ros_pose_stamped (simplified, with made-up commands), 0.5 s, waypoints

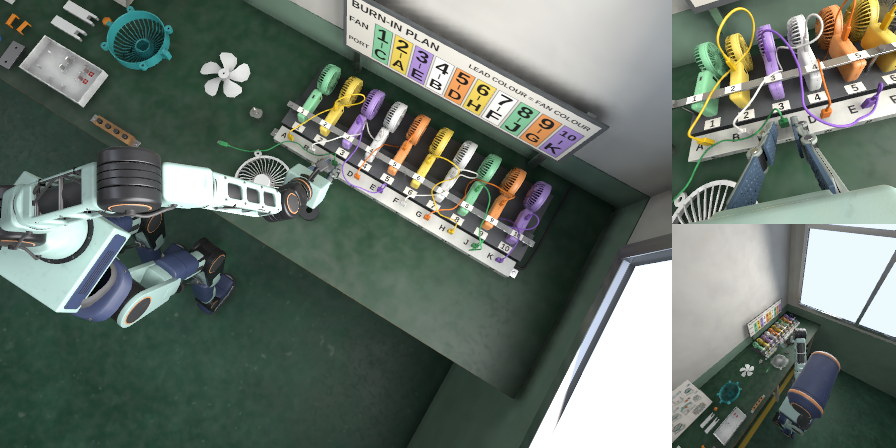R 519 -411 56, 68 -2 -74, -1 -100 2, 26. Base. Camera 195 -645 1232, 16 12 -98, 52 -86 -1
pose: {position: {x: 0.5186, y: -0.4113, z: 0.0561}, orientation: {x: 0.932, y: 0.000, z: 0.362, w: 0.012}}
gripper: {position: 0.0262}
base: {forward: 0.0000, left: 0.0000, turn_left: 0.000}

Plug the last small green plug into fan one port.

pose: {position: {x: 0.5120, y: -0.4114, z: 0.0680}, orientation: {x: 0.932, y: 0.000, z: 0.362, w: 0.011}}
gripper: {position: 0.0489}
base: {forward: 0.0000, left: -0.0002, turn_left: 0.000}
